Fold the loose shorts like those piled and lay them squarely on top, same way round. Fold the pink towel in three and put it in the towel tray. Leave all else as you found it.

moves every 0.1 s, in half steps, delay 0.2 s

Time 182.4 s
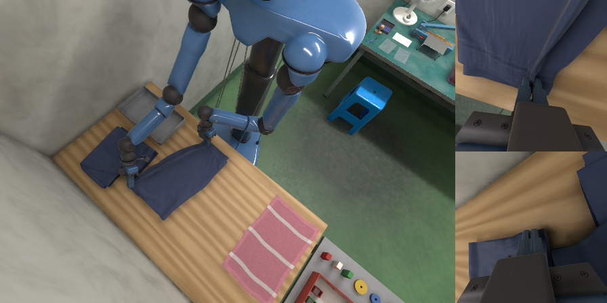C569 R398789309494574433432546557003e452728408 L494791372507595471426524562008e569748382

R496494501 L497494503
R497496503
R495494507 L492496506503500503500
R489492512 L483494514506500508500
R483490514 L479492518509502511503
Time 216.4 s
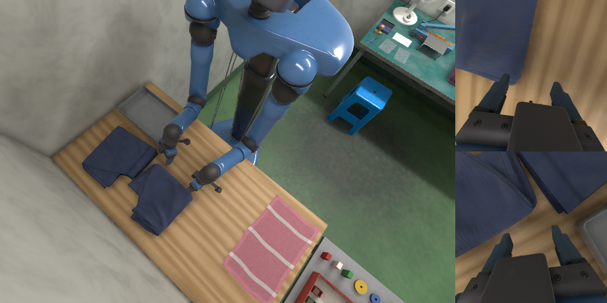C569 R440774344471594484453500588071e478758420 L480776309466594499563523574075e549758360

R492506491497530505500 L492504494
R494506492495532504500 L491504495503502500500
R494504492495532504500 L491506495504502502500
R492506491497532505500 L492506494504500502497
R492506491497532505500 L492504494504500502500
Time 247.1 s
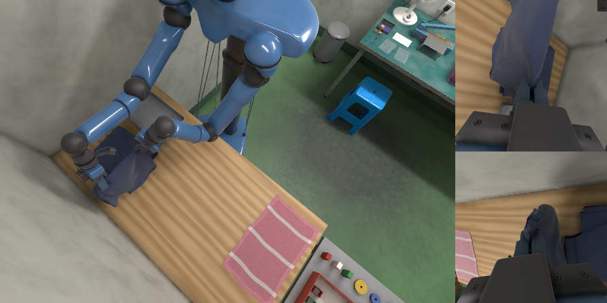C569 R394727294508590458421531552009e422695389 L421727334438577488428449547011e497745369

hold
hold
hold
hold
hold
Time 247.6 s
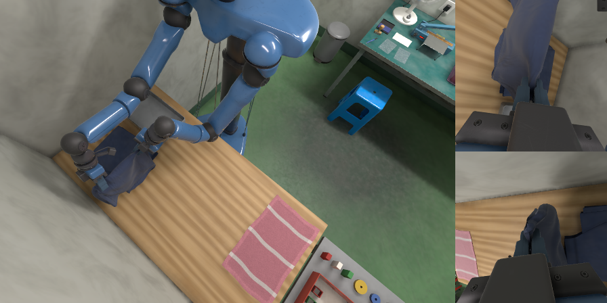C569 R394727294508590458421531552009e422695389 L421727334438577488428449547011e497745369

hold
hold
hold
hold
hold
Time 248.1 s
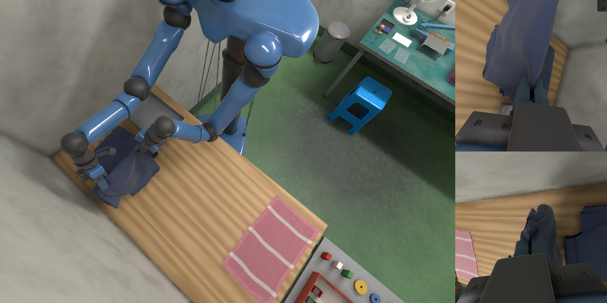C569 R394727294508590458421531552009e422695389 L421727334438577488428449547011e497745369

hold
hold
hold
hold
hold
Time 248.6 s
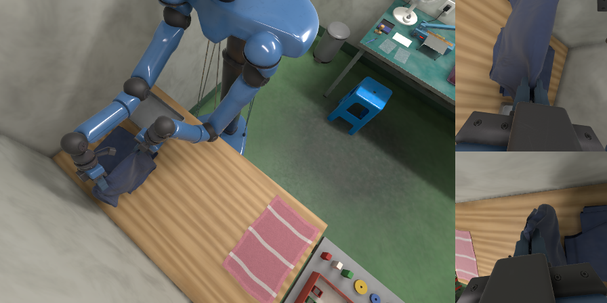C569 R394727294508590458421531552009e422695389 L421727334438577488428449547011e497745369

hold
hold
hold
hold
hold
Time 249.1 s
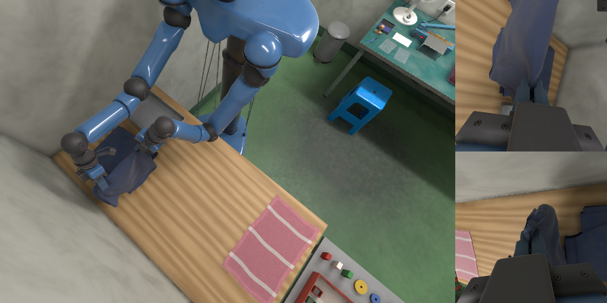C569 R394727294508590458421531552009e422695389 L421727334438577488428449547011e497745369

hold
hold
hold
hold
hold
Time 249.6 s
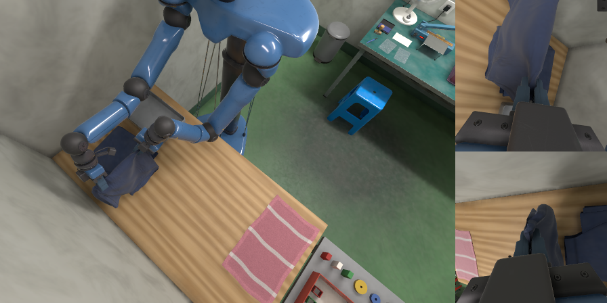C569 R394727294508590458421531552009e422695389 L421727334438577488428449547011e497745369

hold
hold
hold
hold
hold
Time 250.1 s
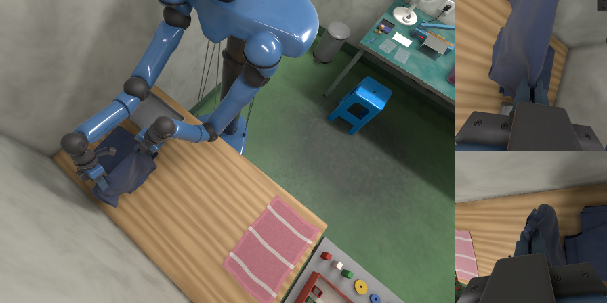C569 R394727294508590458421531552009e422695389 L421727334438577488428449547011e497745369

hold
R504498505 L504498505
R508498509 L508498509
R513500518 L511498517501500502500
R516498523 L516500523
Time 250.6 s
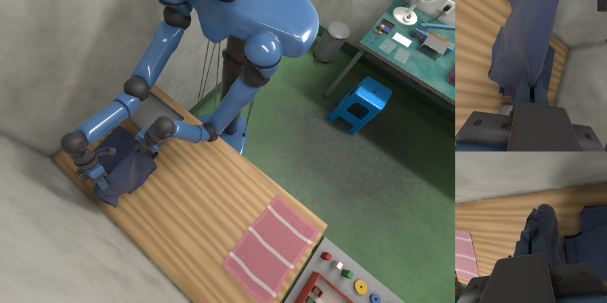C569 R394727295508590458421531552009e422695389 L421727334438577488428449547011e497745369

R520500527 L520500527503500503500
R521500529500498500500 L520500530
R520502527 L517500530503498503500
R518502524 L515502527
R514502523 L511504522503500503500
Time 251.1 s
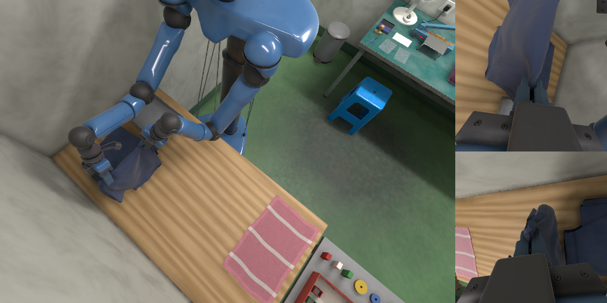C569 R399727301508590458420531552009e424706392 L425727340436576489429447546011e500748372

R510502518500498500500 L507504518
R506504513 L502504514501500504500
R501504510 L499504511
R495508509 L493508511501500502500
R489512509 L491510510502500499500
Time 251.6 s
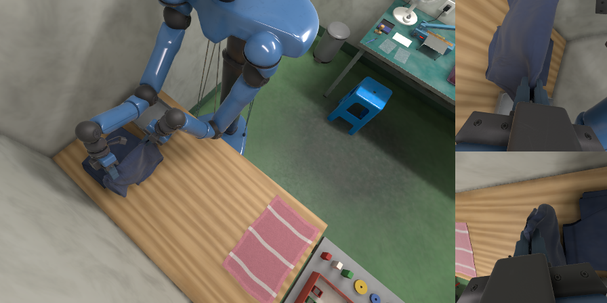C569 R402728306508590458420531551009e426713395 L427728346435575490430445545011e503751375

R483516511 L486516512
R480518514 L482520513
R480520514 L480522514499502498500
R480522514 L480520514500502497500
R480520514 L480520514500500497500
